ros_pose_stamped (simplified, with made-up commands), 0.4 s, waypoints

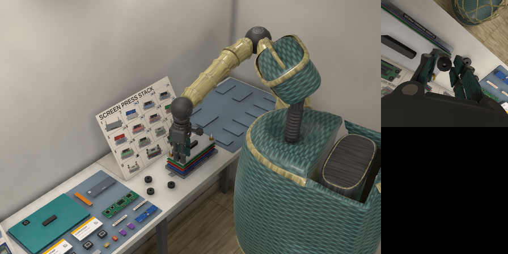R 520 -121 104, 0 0 -100, -18 98 0, 37. Base. Camera -268 1083 1306, 43 -68 -59, -85 -53 1
pose: {position: {x: 0.5204, y: -0.1208, z: 0.1043}, orientation: {x: 0.089, y: -0.996, z: 0.001, w: 0.002}}
gripper: {position: 0.0368}
base: {forward: 0.0000, left: 0.0000, turn_left: 0.000}

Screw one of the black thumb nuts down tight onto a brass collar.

pose: {position: {x: 0.5205, y: -0.1212, z: 0.1041}, orientation: {x: 0.424, y: -0.906, z: 0.002, w: 0.001}}
gripper: {position: 0.0168}
